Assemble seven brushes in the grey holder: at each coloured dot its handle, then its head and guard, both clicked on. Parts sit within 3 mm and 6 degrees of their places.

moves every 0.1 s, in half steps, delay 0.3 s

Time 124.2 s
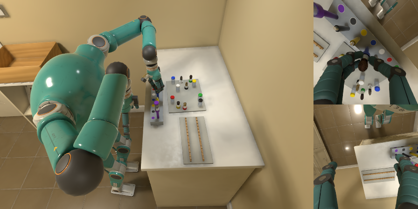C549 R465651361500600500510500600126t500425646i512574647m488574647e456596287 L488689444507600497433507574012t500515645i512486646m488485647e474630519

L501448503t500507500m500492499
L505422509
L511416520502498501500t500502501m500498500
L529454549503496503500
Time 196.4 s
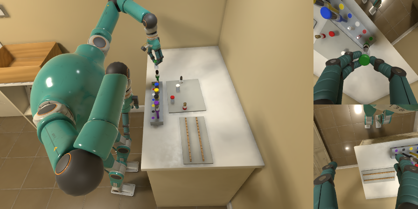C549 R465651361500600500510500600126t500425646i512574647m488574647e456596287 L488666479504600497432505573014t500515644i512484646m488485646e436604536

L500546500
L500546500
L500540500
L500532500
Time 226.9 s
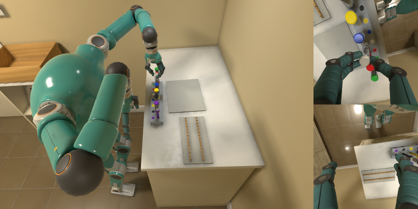C549 R466651361500600500510500600126t500425646i512574647m488574647e456596287 L488672455504600500408503538014t500516644i512485645m488483646e465618526

L500522500
L497522501t500482492i500513495m500517494
L499520502t500480491i500515494m500519493
L499516502t500477489i500517493
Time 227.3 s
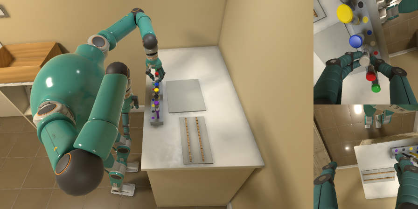C549 R465650361500600500510500600126t500425646i512574647m488574647e456596287 L488680455504600500408504538014t500516644i512485645m488483646e465622526

L499502502i500516494m500520493
L499490502
L499490502
Lt500480491i500515494m500518493
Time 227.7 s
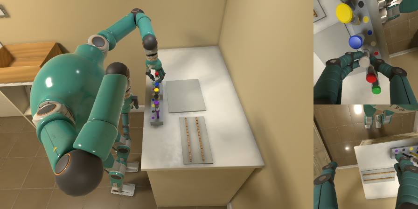C549 R465651361500600500510500600126t500425646i512574647m488574647e456596287 L488681455505600500408504538013t500515644i512486645m488483645e465622526

L498496499t500485494i500511496m500515495
hold
Lt500484493m500514495
hold
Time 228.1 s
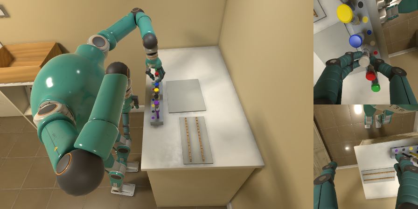C549 R466651361500600500510500600126t500425646i512574647m488574647e456596287 L488679455504600500408504538013t500515644i512486645m488483646e465622526

hold
L500504500t500492497i500506498m500507498
L500506500t500501500i500501500m500501500
L500506500t500501500i500499500m500499500
Lt500502500i500497500m500497500
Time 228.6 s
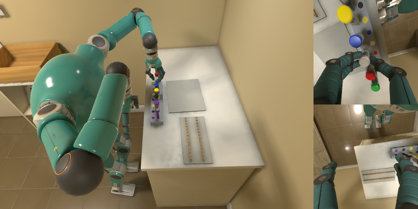C549 R465651361500600500510500600126t500425646i512574647m488574647e456596287 L488679455504600500408504538014t500516644i512486645m488483646e465621526

Lt500503500i500496500m500496500
L500496500t500505500i500494500m500495500
L500478500t500505500i500494501m500495500
L504456502t500504500m500497500e496474498
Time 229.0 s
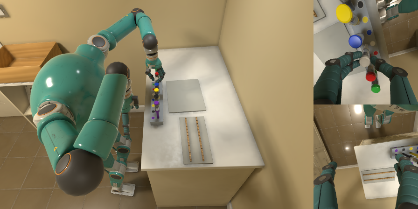C549 R465651361500600500510500600126t500425646i512574647m488574647e456596287 L488680455504600500408504538018t500518645i512484646m488481647e465622526

L519438502i500497501m500499500e501468492
L539428501501500503500
L559436499500500504500
L572450498500500504500
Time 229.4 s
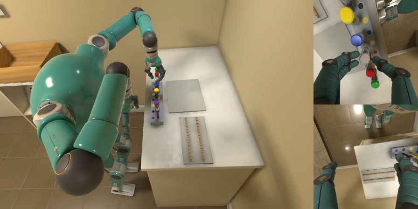C549 R465651361500600500510500600126t500425646i512574647m488574647e456596287 L488675455504600500408504538029t500523645i512478646m488476647e465619526

L564472499500500504500
L544492499501500503500
L522502500
hold
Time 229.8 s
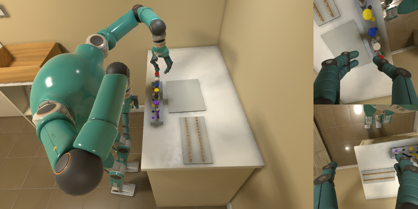C549 R465651361500600500510500600126t500425646i512574647m488574647e456596287 L499662455501600500408501538031t500524645i512477647m488476647e469616522

L500500500
hold
hold
hold
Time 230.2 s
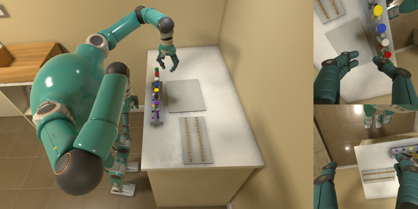C549 R465651361500600500510500600126t500425646i512574647m488574647e456596287 L505661455500600500408500538031t500524645i512477647m488476647e472617520

hold
hold
hold
hold
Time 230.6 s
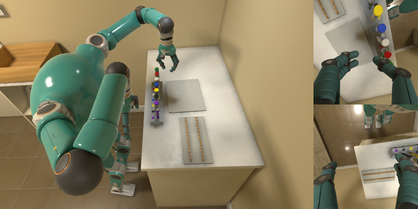C549 R465651361500600500510500600126t500425646i512574647m488574647e456596287 L505661455500600500408500538031t500524645i512477647m488476647e472617520

hold
hold
hold
hold
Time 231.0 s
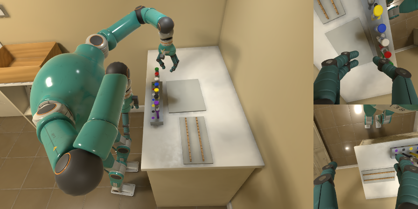C549 R465651361500600500510500600126t500425646i512574647m488574647e456596287 L505661455500600500408500538031t500524645i512477647m488476647e472617520

done
